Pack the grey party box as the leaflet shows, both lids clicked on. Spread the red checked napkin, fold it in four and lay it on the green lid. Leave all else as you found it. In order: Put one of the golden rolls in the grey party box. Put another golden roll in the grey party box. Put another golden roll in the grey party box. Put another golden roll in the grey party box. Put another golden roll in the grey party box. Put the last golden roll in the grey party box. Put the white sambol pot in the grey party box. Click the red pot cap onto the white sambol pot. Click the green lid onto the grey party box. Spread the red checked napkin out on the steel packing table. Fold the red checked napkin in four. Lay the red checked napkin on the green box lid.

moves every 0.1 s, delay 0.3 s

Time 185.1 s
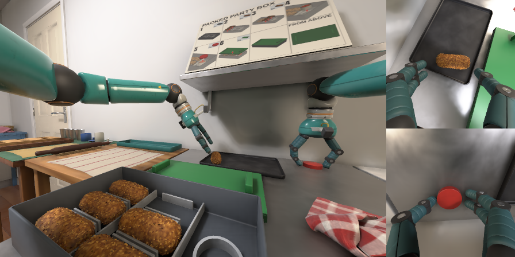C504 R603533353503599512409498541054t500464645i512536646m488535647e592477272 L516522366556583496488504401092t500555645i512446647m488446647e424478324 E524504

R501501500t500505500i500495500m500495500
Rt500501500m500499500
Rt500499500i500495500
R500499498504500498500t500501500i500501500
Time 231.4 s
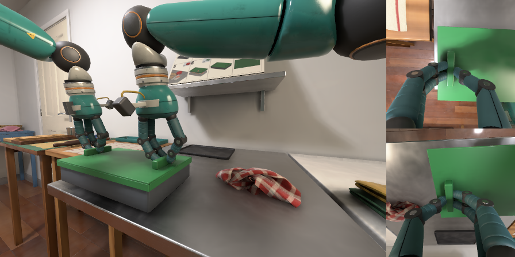C504 R483519320508598519408500539008t500485645i512510646m488510646e548471285 L430519342509598518591500459008t500513645i512488646m488488646e377441278 E524504

hold
R500502499t500515493i500489495m500489495 L501502499t500486494i500513495m500511496
R500505499t500503499i500498499m500498499 L501505500t500498499i500502499m500502499
R500505500t500499500i500501500m500501500 L500504500t500501500i500499500m500499500
Rt500498500i500502500m500503500 Lt500502500i500498500m500498500
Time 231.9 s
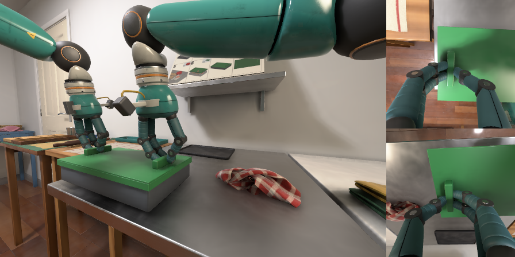C504 R483519320508598519408500539008t500485645i512511646m488510646e548471285 L430519342509598518591500459008t500513645i512488646m488488646e377441278 E524504

Rt500497500i500504500m500504500 Lt500503500i500497500m500497500
R500499500t500494500i500508500m500509500 L500499500t500506500i500494500m500494500
R500492500t500485499i500516500m500516500 L500492499t500515500i500486500m500486500
R501483500500501500500t500488500 L501482499t500513500
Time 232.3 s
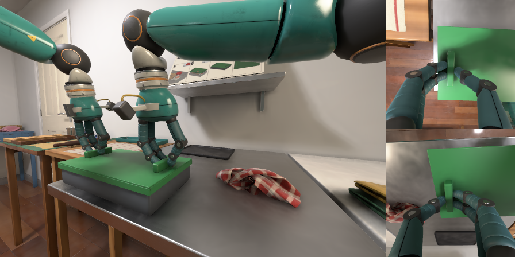C504 R483520320508598519408500539013t500482645i512512646m488512646e548472285 L430521342509598518591499459013t500515645i512485646m488485647e377441279 E524504

R505474498500503501500t500493500e505481500 L505474500500497500500
R512470496499505502500e514472499 L513472500499493500500
R527479492497511504500e529480499 L526481500497486501500
R540491489496517505500e543488497 L538493501495480501500
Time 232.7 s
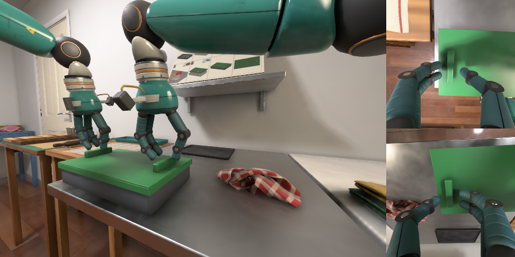C504 R484516320508598518408500540039t500470645i512526646m488526646e548470285 L430515342509598518591500459038t500528646i512474647m488474647e376440277 E524504

R549499486494521506500e552496494 L548501501494475502500
R551499485494522507500e555501490 L553502501494471502500
R551501484495522507500e556509486 L555503501494470501500
R551503484496521505500 L555503501494470501500
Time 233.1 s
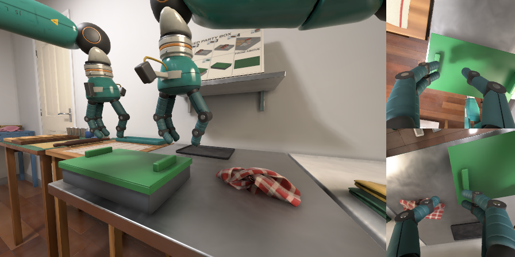C504 R497508316505599513418497557042t500470645i512529646m488529646e560462284 L442509342504599515598499482042t500530645i512471646m488471647e379445287 E524504

R551505484497521504500 L555504500494470501500e552525545
R551507484498522503500 L555505500494470501500e555516537
R550508484498522501500 L555505500495470501500e552511529
R549509484499521500500 L554506500497470501500e552503523
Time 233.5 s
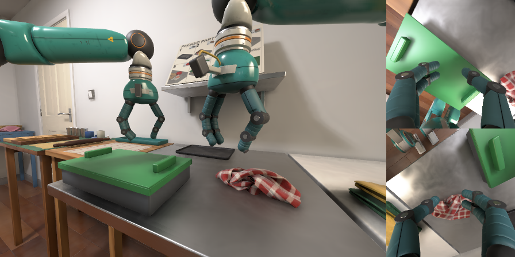C504 R518509309499600506440494580042t500470645i512529646m488529646e584464279 L466510343498600506597501525042t500530645i512471646m488471647e394462312 E524504

R547511484499520500500 L553508500498470500500e548502517
R544509486500519500500 L553508500499470499500e547504513
R534507489500515500500 L553510500500470500500
R522506492499510500500 L553512500500471500500
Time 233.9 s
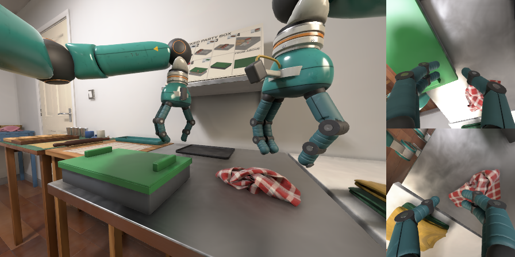C504 R540512302498600505469494595042t500470645i512529646m488529646e604467267 L489512343496600497577505564042t500530645i512471646m488471647e417467326 E524504

R511502497500505499500 L553510500501471500500
L551510500501471500500
R500500500500500500500 L548509499501472499500
L543509499501476499500
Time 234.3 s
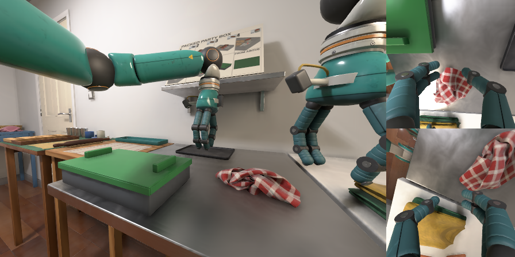C504 R553515298499600505488495599042t500470645i512529646m488529646e615469256 L512516343498600495542506590042t500530645i512471646m488471647e438470331 E524504

L533506500500482500500
L521504500500488500500
L510502500
L503500500501498499500
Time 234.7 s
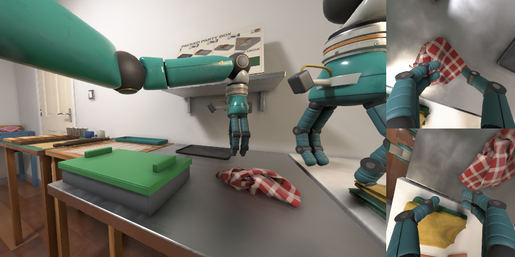C504 R553516298499600505489495599042t500470645i512529646m488529646e616469256 L532520343500600495505505600042t500530645i512471646m488471647e458472330 E524504

L500500500
L499500500500500500500
L500501500t500502500i500498500m500498500
L501508501
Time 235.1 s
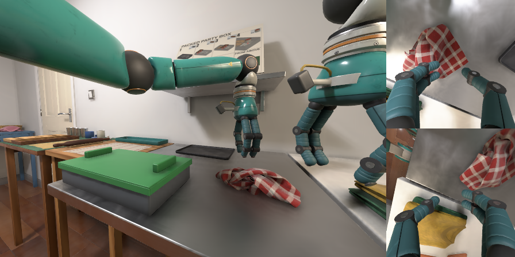C504 R553515298499600505489495599042t500470645i512529646m488529646e616469256 L536521343500600495497505600042t500530645i512471646m488471647e464472329 E524504

L502517501500499500500t500501500
L503525501
L503529501500499500500
L501525500
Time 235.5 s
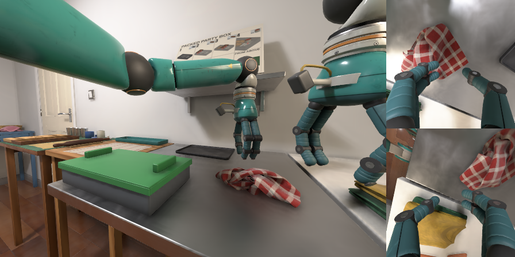C504 R553515298499600505489494599042t500470645i512529646m488529646e616469256 L536523343500600495497505600045t500532645i512470646m488470647e463473329 E524504

L500519500
L500510500
hold
hold
